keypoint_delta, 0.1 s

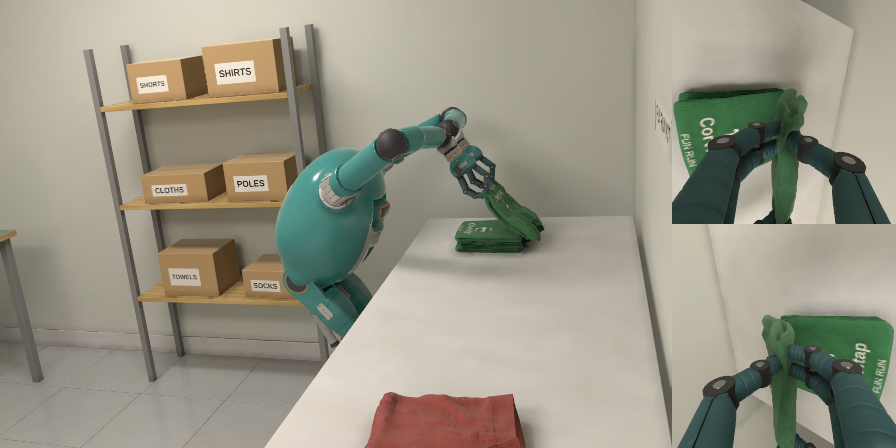R 426 603 2329, 53 82 -19, -78 57 27, 3, tips 0 -10 143, 12 10 144, -12 11 145. L 473 604 2463, 53 83 -19, 78 -56 -28, 2, tips 0 10 143, 12 -9 145, -12 -9 145. Base. Camera 809, -3 27 96, 99 11 0

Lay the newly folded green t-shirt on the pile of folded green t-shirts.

R482516506498500499506495497t500521488i500485494m500483492 L483515505498502502505497500t500479488i500517492m500516492 B500500500
